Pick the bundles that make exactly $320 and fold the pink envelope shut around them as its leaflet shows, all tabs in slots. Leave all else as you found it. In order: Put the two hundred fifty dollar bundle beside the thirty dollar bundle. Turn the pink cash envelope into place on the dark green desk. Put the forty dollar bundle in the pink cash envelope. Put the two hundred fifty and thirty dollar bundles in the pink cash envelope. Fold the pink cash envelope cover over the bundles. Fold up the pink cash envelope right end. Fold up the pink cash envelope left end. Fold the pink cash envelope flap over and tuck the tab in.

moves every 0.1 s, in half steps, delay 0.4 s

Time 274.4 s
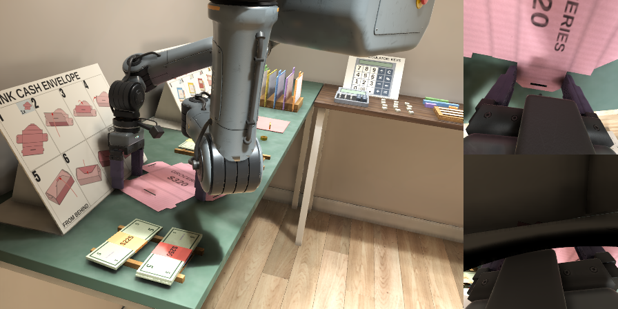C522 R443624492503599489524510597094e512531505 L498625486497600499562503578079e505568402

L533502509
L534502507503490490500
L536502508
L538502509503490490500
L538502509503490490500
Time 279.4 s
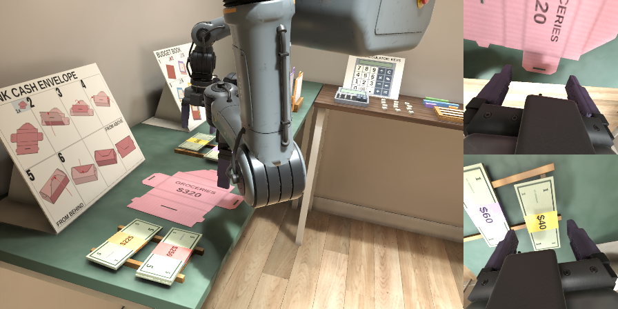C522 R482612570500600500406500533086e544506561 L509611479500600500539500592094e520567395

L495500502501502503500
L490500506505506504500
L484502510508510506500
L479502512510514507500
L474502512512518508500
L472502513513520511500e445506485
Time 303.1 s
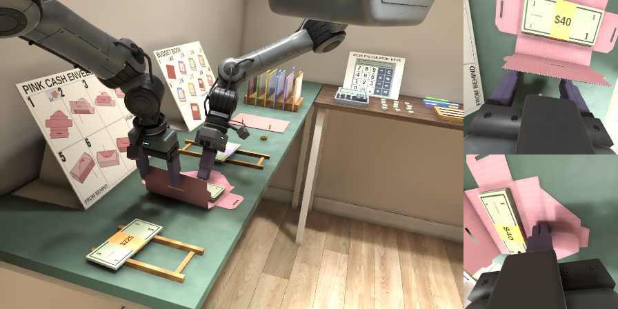C522 R490625506483590459536544582001e565526552 L468609469512595527592500462070e427511387

L512508521487492505500
L512502526489496504500
L512504526489500504500
L510510525490500502500
L509514522488500501500
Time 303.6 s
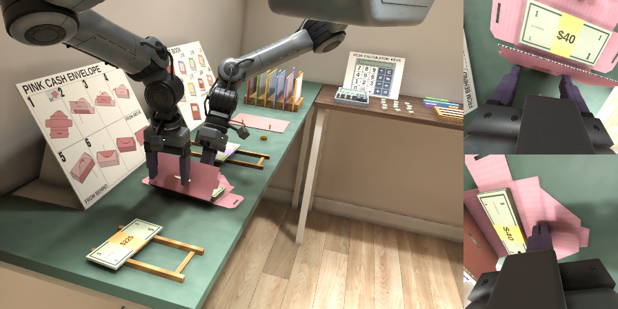C522 R490625506483590459536544582001e565526552 L472613477505599512596498474070e431516408

L507514517489500499500
L506514512494500499500
L504514506496500500500
hold
L502506501500502500500
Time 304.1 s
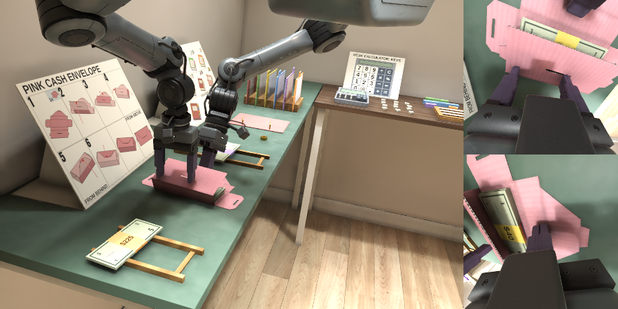C522 R490625506483590459536544582001e565526552 L475615483503600501597497474070e438517422

L498506495500508500500
L499506493501516498500
L497506492501518498500
L497506492501518498500
L498508495502512501500
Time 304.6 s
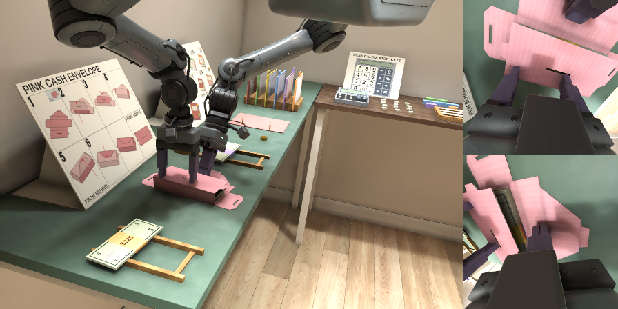C522 R490625506483590459536544582001e565526552 L476616485502600499596497474070e441518427

L497510496503504504500
hold
L499508497500500500500
hold
hold
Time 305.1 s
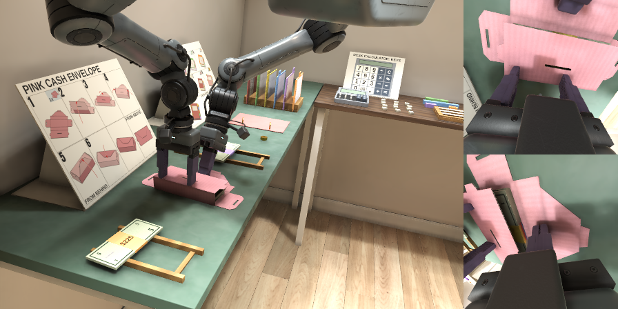C522 R490625506483590459536544582001e565526552 L475617484501600500592499461070e440517426

L501508503
R503508499503500499500 L502508505
R506492505509500495500 L502508505
R515474510515498492535
R538464498522498491500
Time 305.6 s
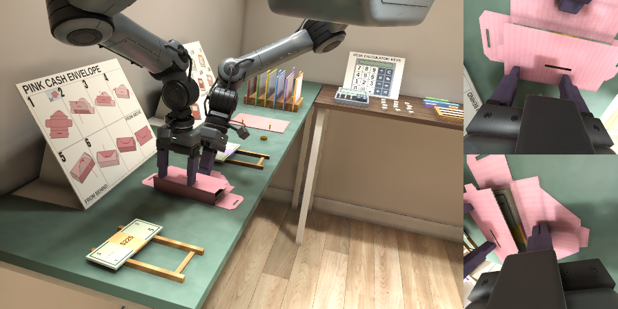C522 R490625506483590459536544582001e565526552 L475617484500600500592500461070e440517426

R565466480528500489500e515484516
R588478460530500488500e514494507
R595486450530500488500e507508495
R596492444528500487500e491520482
R583496442526500488500e472528471
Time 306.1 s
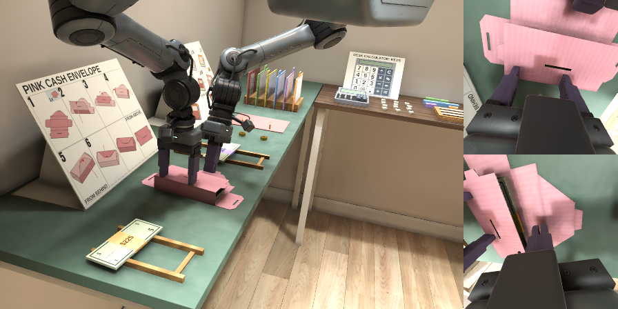C522 R496619506489595472537530588002e566524554 L476617485500600500592500461070e440518428

R551504440518500491500
R521514437509500495500
R500522431
R489528430
R487532449
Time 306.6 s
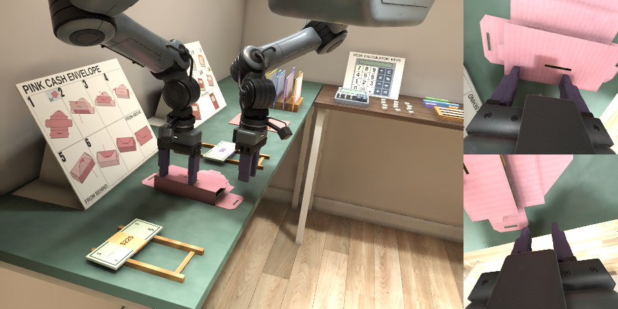C522 R520616492499600497539503592036e566527552 L476617485500600500592500461070e440518428

R493532472
R499526488
R501518498
R500510500
hold
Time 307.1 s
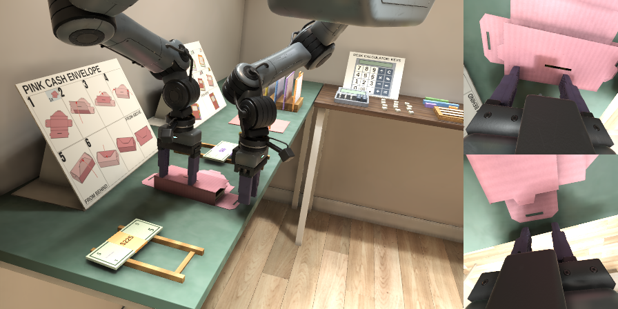C522 R519623476500600500539500592036e556536539 L476617485500600500592500461070e440518428

hold
R497502501
R495502502
R491502505
R488502506
R488502506
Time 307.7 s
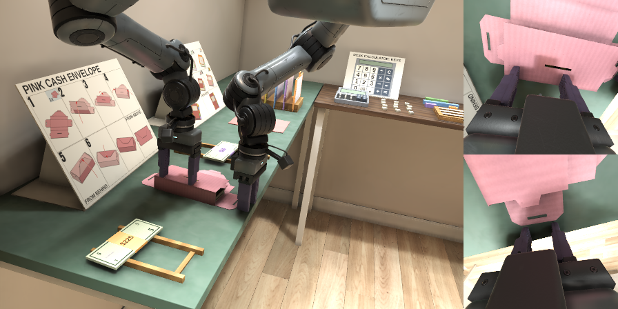C522 R519626475500600500539500592036e556537537 L476617485500600500592500461070e440517428

R487502505
hold
R488502506503500504500
R488496506506500512500
R488490506508500520500
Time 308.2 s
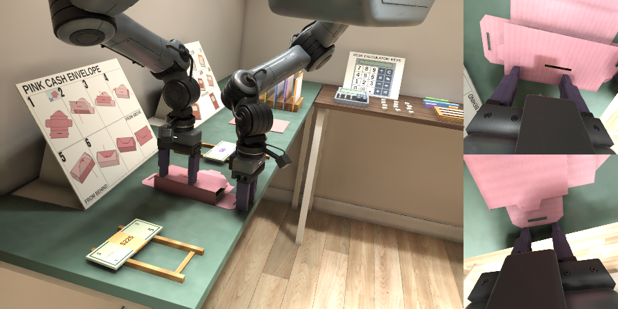C522 R518626476501600500539500592036e556537537 L476617485500600500592500461070e440517428

R487480505511500528500e513488519
R483474507512500530500
R472476511
R464484516501502503500
R459490516494500488500
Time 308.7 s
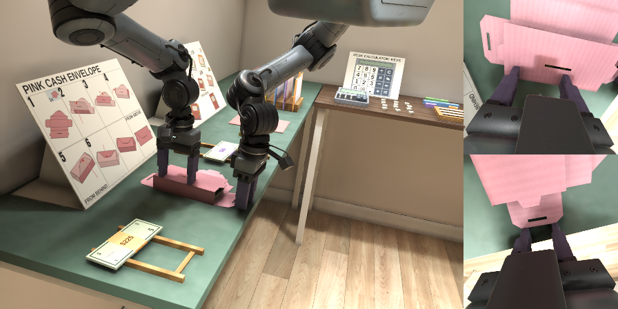C522 R517625476492600504539500592036e557537538 L475617485500600500592500462070e440517427

R467496513490500475500
R480496508490500475500
R487496505492502480500e461486494
R497498501e469484501
R505498498500500496540e485488504
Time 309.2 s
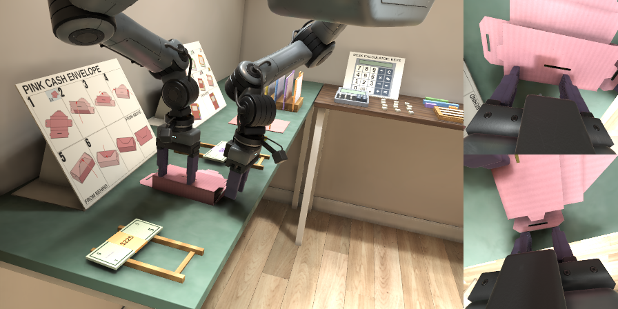C522 R510620479488599505539500592036e557535540 L475617485500600500592500462070e440517428

R511502496501500498540e495494502
R505502498500500500540e499498502
R503500499500500500540
R503500499500500500540
R503500499500500500532
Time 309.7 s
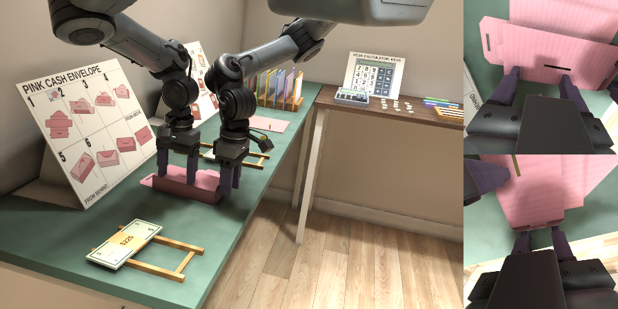C522 R508619480500600500539500592036e549533539 L475617485500600500592500462070e440517428

hold
hold
hold
hold
hold
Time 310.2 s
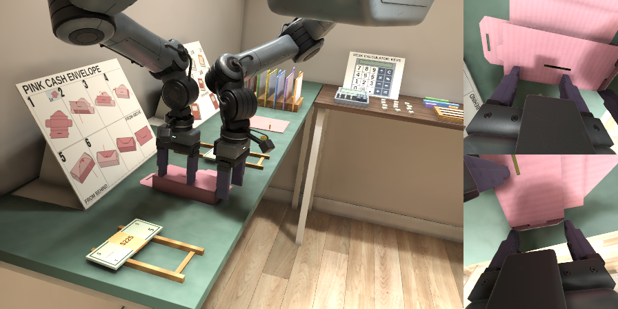C522 R508619480500600500539500592085e548532539 L475617485500600500592500462070e440517427

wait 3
R503502499
R504502497
hold
R503500499
hold
R500500500 L504506495
R489502504 L502488496
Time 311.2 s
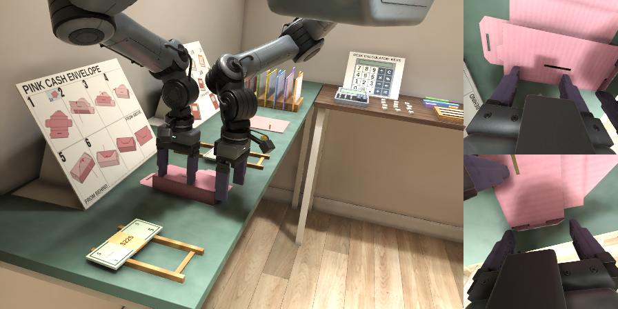C522 R509619480500600500539500592094e549532539 L475617485500600500592500462070e440517427

R479504508500498500500 L498472499500496500466e488482501
R471504510 L481472513500472500500
R465504512 L469486523500446500500
R471504510 L463496527500434500500
R477502507500498500484 L460502528500430500500
R487502505 L458504531500428500500
L457502530500428500500
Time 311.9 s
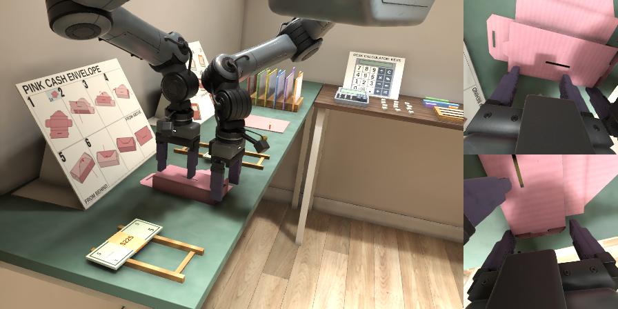C522 R505620481500600500539500592094e547532539 L473612486500600500595500470070e439515428

L458502531502430501500
R500500500 L457504530501430503500e510502516
L457504530500428500500e512498521
R500500500500500500496 L458500533500430500500
L463502527500436500500
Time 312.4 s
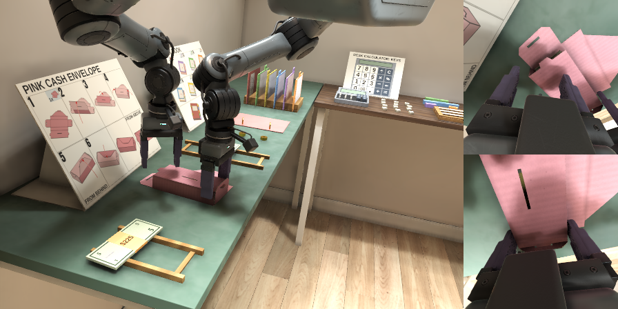C522 R499621483500600500538500593082e544531538 L462612494500600500593500537065e441518429

L469506523500446500500
L481524516499468502500
L496542509
L505550504502500501500
L504548502
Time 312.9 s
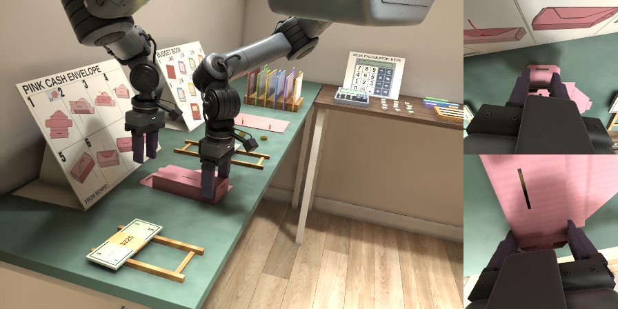C522 R499621483500600500538500593081e544531538 L451613503500600500550500587036e445518434

L502536501
L500522500
L500510500
hold
hold
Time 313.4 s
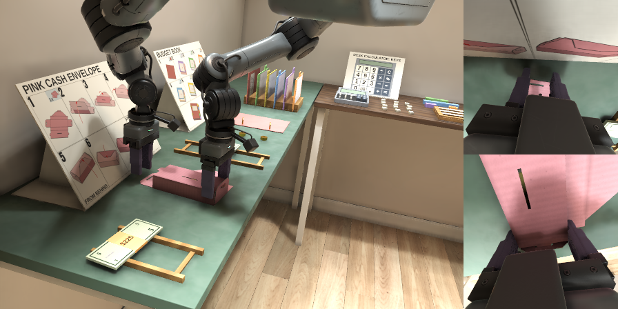C522 R499621483500600500538500593081e544531538 L449623505500600500537500593036e452521439

hold
hold
R499500502
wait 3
L503504499
L506504496
L509504495
L514504493
L517504493
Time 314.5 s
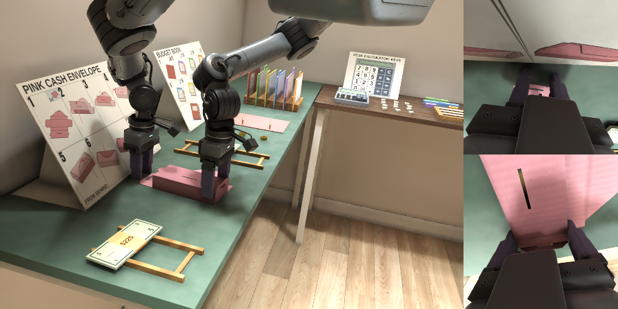C522 R499621483500600500538500593081e544531538 L449626505500600500537500593035e453522440

L520504492
L517504493
L514502493498500495500
L513498495494500488500
L513492495492500480500
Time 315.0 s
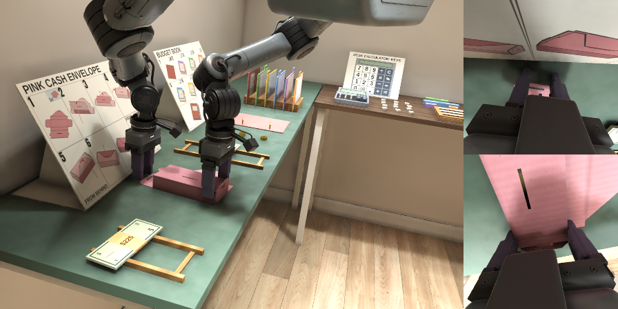C522 R500621483501600500538500593081e544531538 L450626504499600501537500593036e453523438

R491500505 L514484493489500472500
L520478492488500470500
L529478485492500480500
L536484480498502495500
L535494479504502511500
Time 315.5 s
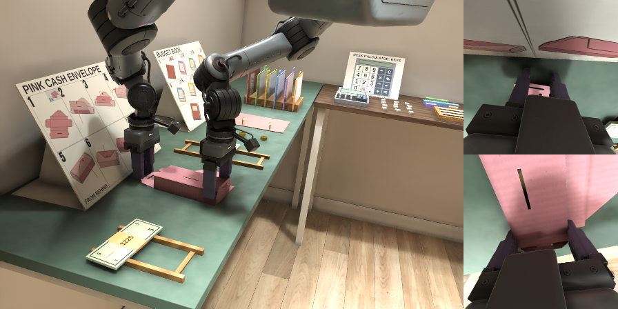C522 R500621483501600500537500593081e545531538 L451624504507600497537500593036e454522440

L527496484508500524500e467522440
L522496491510500525500
L518496495509500518500
L511498496505500509500
hold
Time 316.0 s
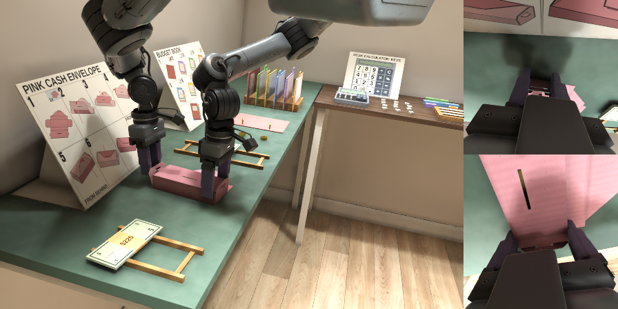C522 R499621483501600500538500593081e544531538 L458620500511599495538500593036e452522438

hold
hold
R497500501500500500513
hold
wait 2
R500500500
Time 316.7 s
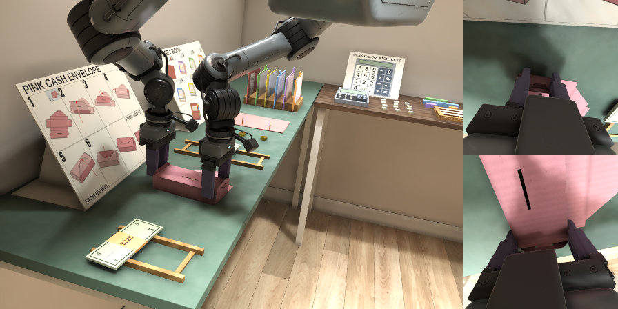C522 R500621483501600500538500593081e544531538 L460619499499600501537500593036e448525431

hold
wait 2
R499490502
R499472506e491484514
R499468517500486500460e480460528
R499480535500462500460e482448538
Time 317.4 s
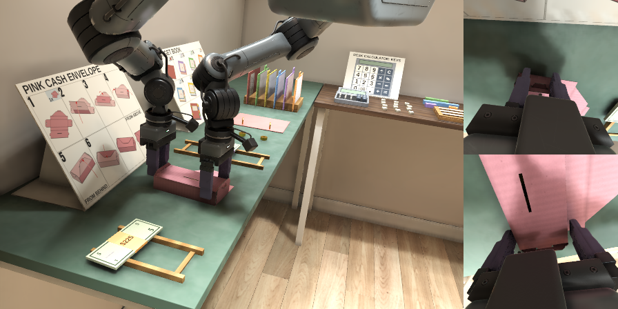C522 R499621483501600500538500593094e544531538 L461619499500600500537500593036e448525431

R500492551500444500460e497454539 L496490503
R501500558500436500463e509464537 L493472505
R499504562500432500500e512466535 L496466505504508502540
R497506563500432500500 L504472500511526505540
R499508562500432500500 L517482497516542508540
